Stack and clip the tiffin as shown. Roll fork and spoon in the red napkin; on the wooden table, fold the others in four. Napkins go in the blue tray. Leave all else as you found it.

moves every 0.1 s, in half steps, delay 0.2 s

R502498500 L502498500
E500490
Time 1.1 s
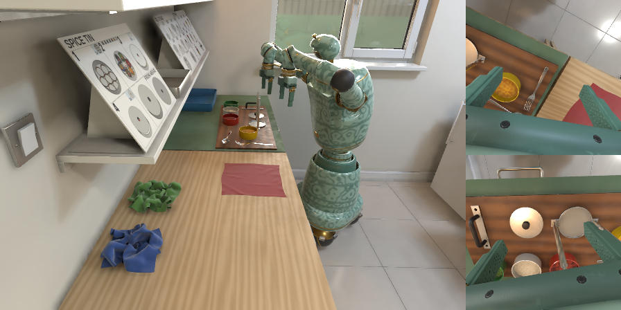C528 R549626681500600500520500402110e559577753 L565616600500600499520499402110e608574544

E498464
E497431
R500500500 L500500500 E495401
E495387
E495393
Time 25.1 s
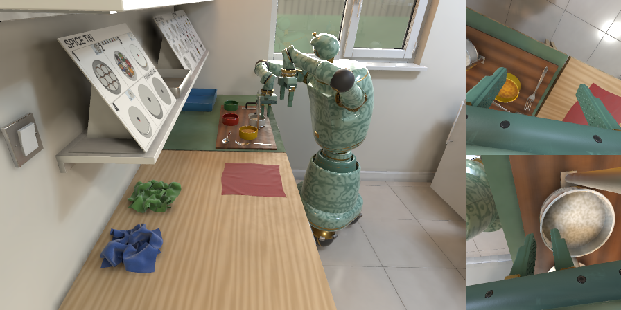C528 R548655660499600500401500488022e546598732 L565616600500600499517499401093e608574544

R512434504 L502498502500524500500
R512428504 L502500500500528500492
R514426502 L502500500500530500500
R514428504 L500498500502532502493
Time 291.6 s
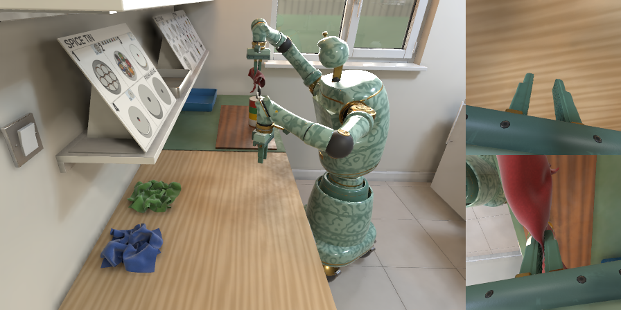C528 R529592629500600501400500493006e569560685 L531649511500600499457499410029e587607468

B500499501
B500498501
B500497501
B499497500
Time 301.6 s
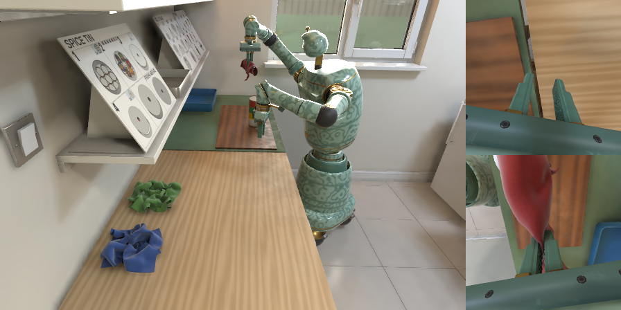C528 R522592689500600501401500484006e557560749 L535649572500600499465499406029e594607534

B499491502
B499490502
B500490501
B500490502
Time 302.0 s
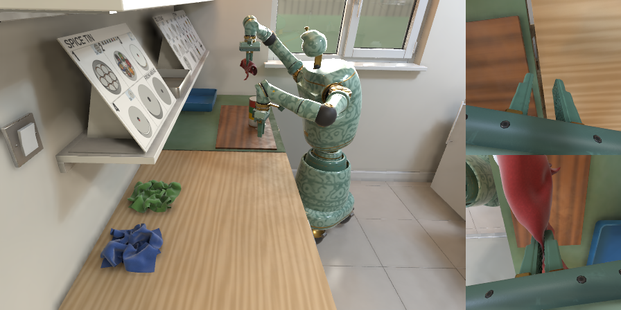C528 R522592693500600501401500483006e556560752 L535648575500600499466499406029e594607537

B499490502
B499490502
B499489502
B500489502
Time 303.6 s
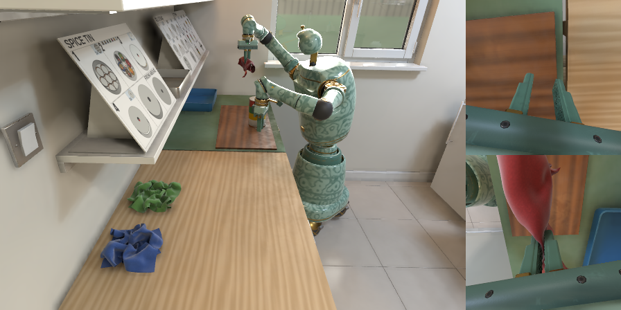C528 R519592707500600501402500481006e552560768 L535649590500600499468499405029e595607554

B500492501
B499492502
B499493502
B500494501
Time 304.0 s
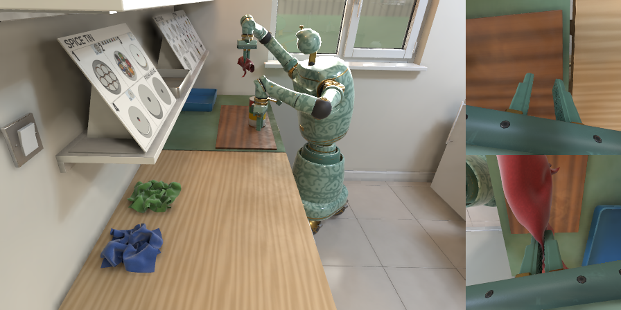C528 R518592710500600501402500480006e551560771 L535649593500600499469499405029e595607557

B500494501
B500494501
B500495501
B500497500
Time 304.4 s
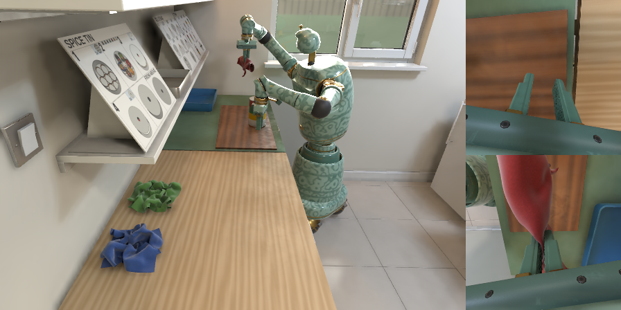C528 R518592713500600501402500480006e550560773 L535649596500600499469499405029e595607559

B499497500
hold
hold
B500499501
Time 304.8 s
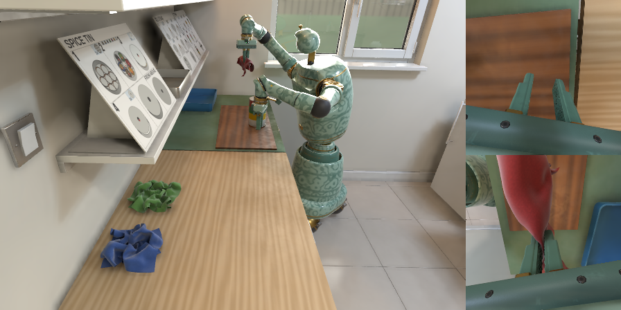C528 R518592714500600501402500480006e550560774 L535648597500600499469499405029e595607560

hold
hold
hold
hold
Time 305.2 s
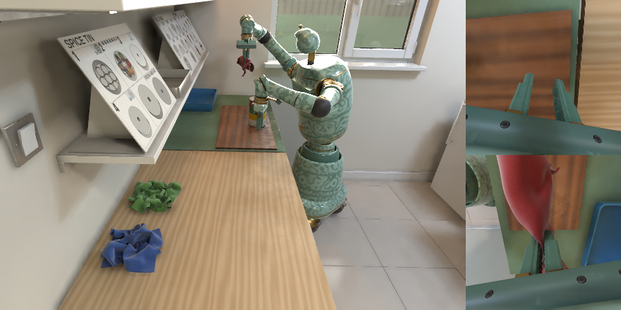C528 R518592713500600501402500480006e550560774 L535649597500600499469499405029e595607561

E499505
E499525
E500557
E500591
E500615
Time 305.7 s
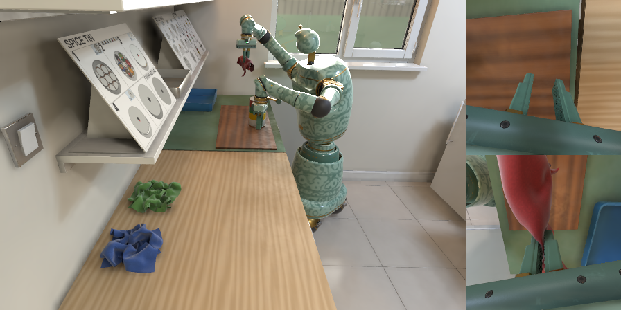C528 R518592713500600501402500480006e550560774 L535649597500600499469499405029e595607561

E500623
E500613
E500585
hold
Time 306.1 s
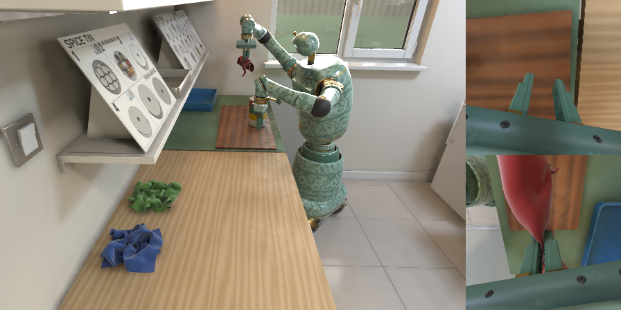C528 R518592713500600501402500480006e550560774 L535649597500600499469499405029e595607561

hold
hold
hold
hold
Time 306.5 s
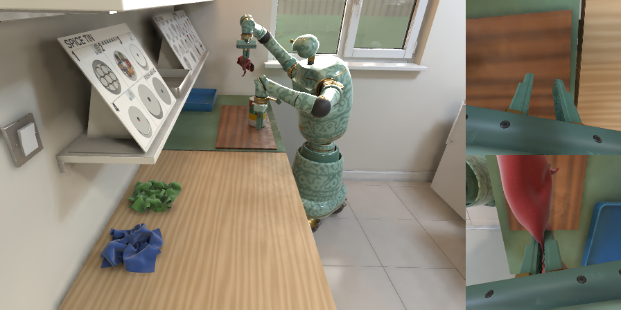C528 R518592713500600501402500480006e550560774 L535649597500600499469499405029e595607561

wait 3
B503499500
B507499500
B511498501
B515498501
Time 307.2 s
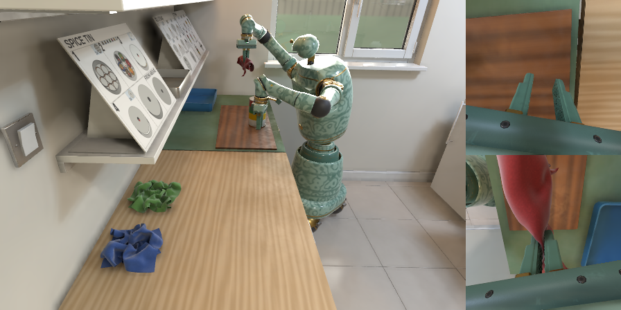C528 R517592713500600501402500480006e548560774 L534648597500600499469499405029e594607561

B517498501
B518497501
B519497501
B518497501
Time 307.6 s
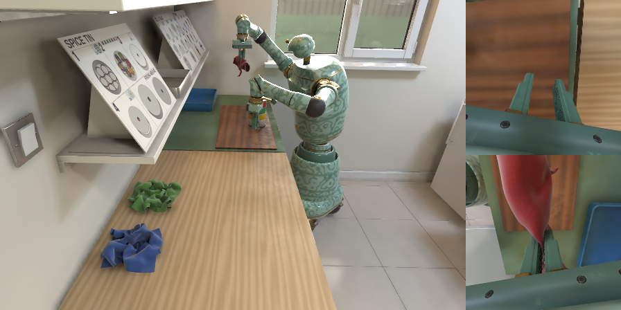C528 R510592712500600501402500479006e541560773 L527649596500600499469499405029e588607560

B516497500
B513498500
B510499500
B506499501
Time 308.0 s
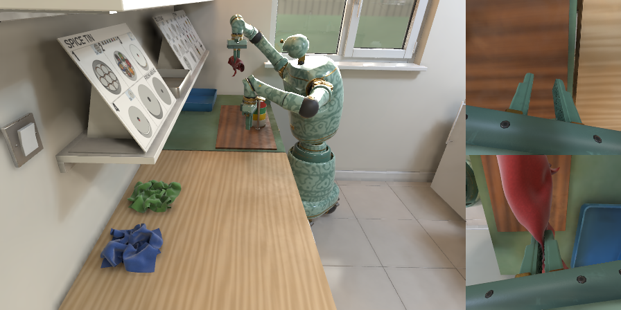C528 R502592712500600501402500479006e534560773 L520649595500600499469499405029e581607560

hold
hold
hold
hold
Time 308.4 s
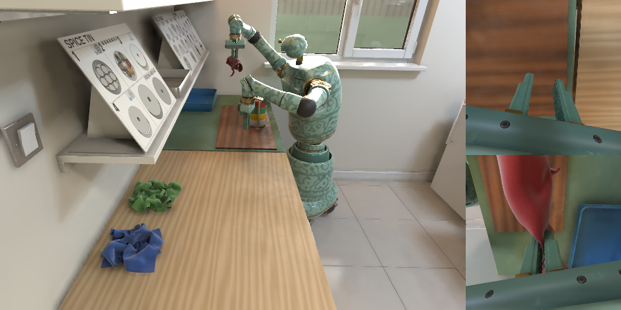C528 R501592712500600501402500479006e533560773 L519649595500600499470499405029e580607559

hold
hold
E500499
E499485
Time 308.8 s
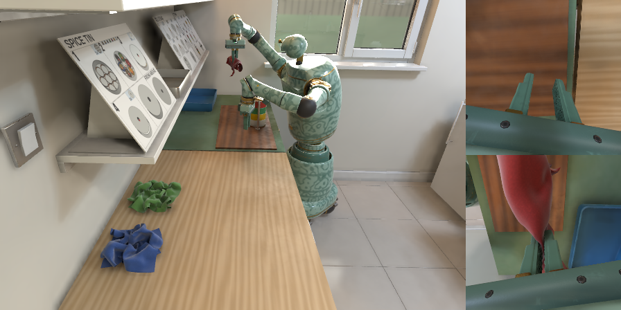C528 R501592712500600501402500479006e533560773 L519649595500600499470499405029e580607559

E496458
E492426
E490406
E490405
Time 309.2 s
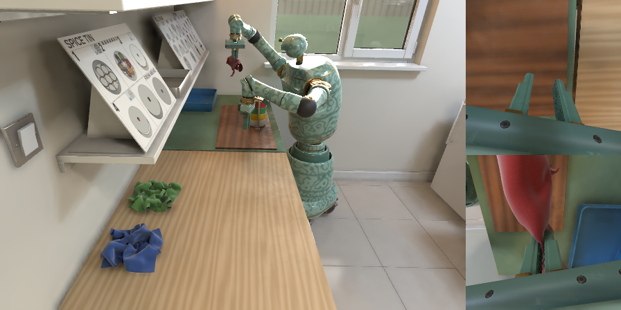C528 R501592712500600501402500479006e533560773 L519649595500600499470499405029e580607559

E493427
hold
hold
hold
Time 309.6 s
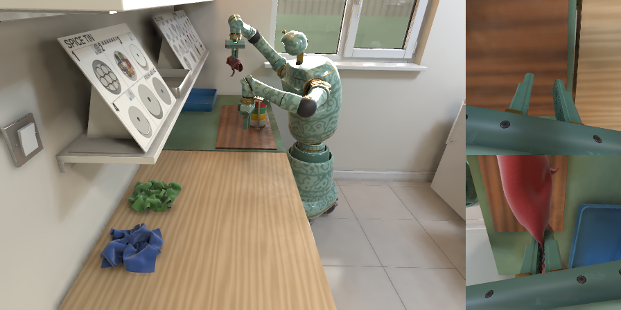C528 R501592712500600501402500479006e533560773 L519649595500600499470499405029e580607559

hold
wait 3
R500502506499502503500
R496508512499502504500
R491514522499504509500
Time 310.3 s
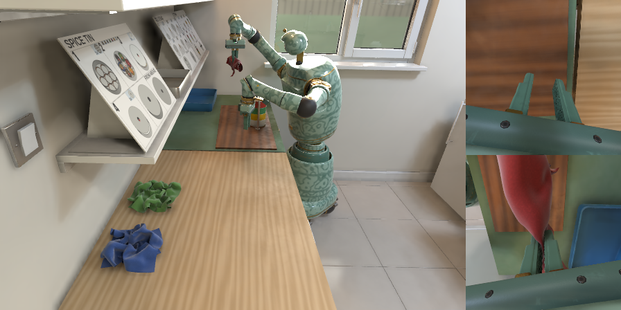C528 R501592712500600501402500479006e533560773 L519649595500600499470499405029e580607559

R488520532498506513500
R485526540497510516500
R482530545498510518500
R481532547499510520500
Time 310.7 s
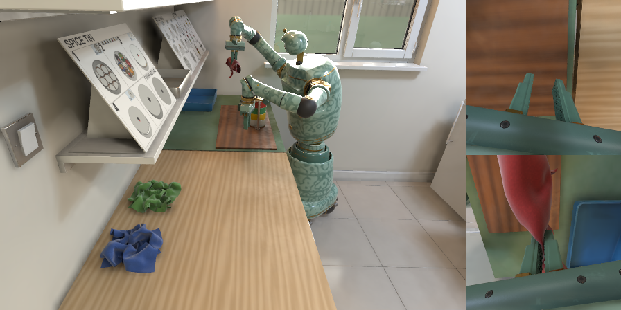C528 R499596717492600500402492483006e533564781 L519649595500600499470499405029e580607559

R479532548499512520500
R480532550499512520500
R481530547499510520500
R481530547499510520500
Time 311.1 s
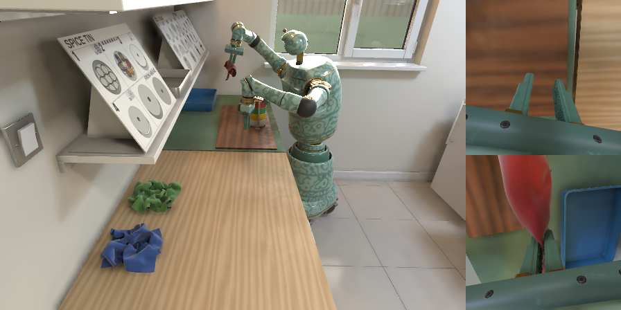C528 R494604728476597499403476492006e536571792 L519649595500600499470499405029e580607559

R481530547498510518500
R479532548498510518500
R477532547498510518500
R475532543498506518500
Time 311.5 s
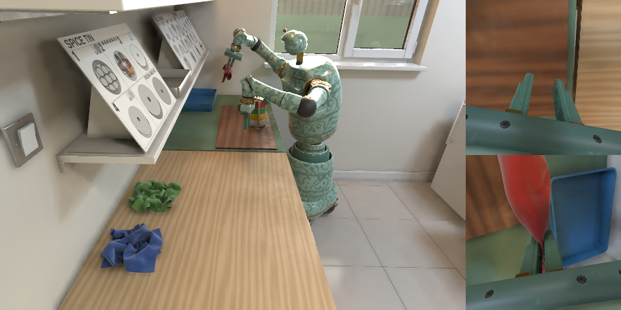C528 R489611738463593500407463500006e539578801 L519649595500600499470499405029e580607559

R472532540500504517500
R469532537500504517500
R466532536499502515500
R466534536501500515500
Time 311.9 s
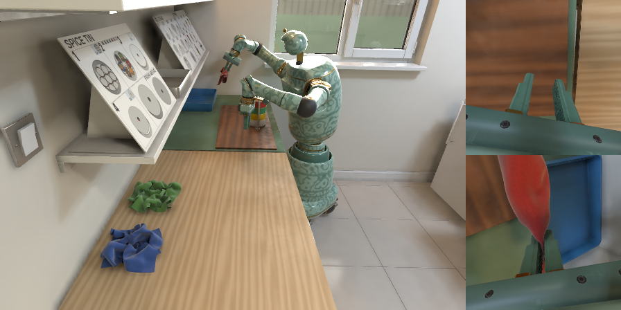C528 R484617746453588500412453503006e543586808 L519649595500600499470499405029e580607559

R464534536502500516500
R464532534500502517500
R464532536499502515500
R503498501500500500500
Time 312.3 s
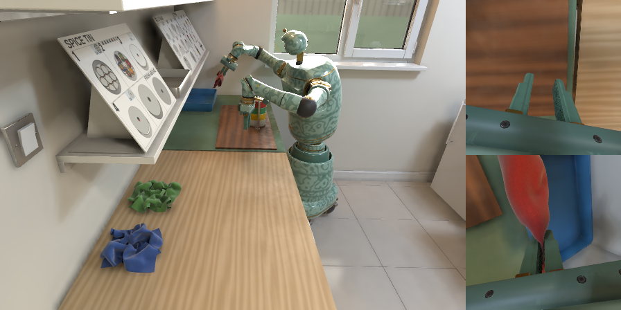C528 R475626753443582501418443503006e546593813 L519649595500600499470499405029e580607559

hold
hold
hold
hold
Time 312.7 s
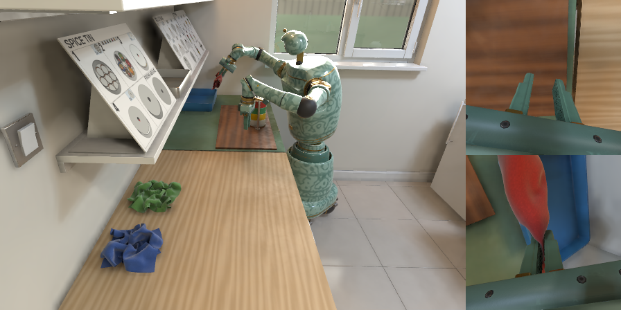C528 R475626753443582501418443503006e546593813 L519649595500600499470499405029e580607559

hold
R499498496
R495500491
R489502483501500502500
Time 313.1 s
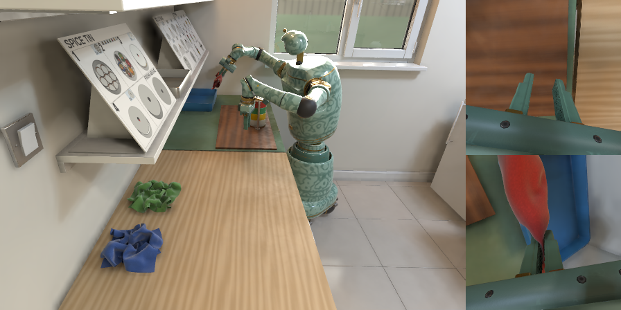C528 R475626753443582501418443504006e546593812 L519649595500600499470499405029e580607559

R486504473499500504500
R483504466
R480506463499500504500
R476506464
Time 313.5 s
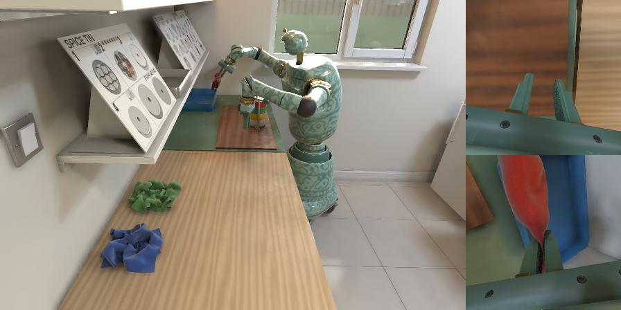C528 R472627748442581501419442504006e541592809 L519649595500600499470499405029e580607559

R476508468499500504500
R473510478499500504500
R468512488499500504500
R464514500499500504500
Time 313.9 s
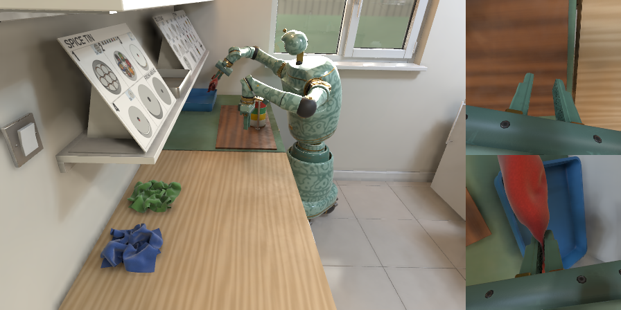C528 R467629741440580501420440504006e536590804 L519649595500600499470499405029e580607559

R462516505500500506500
R463518509
R463518509499500504500
R461516510498500507500
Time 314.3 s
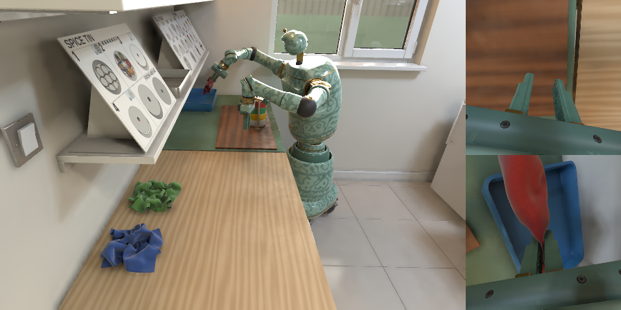C528 R459633742438578501422438504006e533593802 L519649595500600499470499405029e580607559

R462516512
R465516515499502504500
R466516519499502504500
R468516524
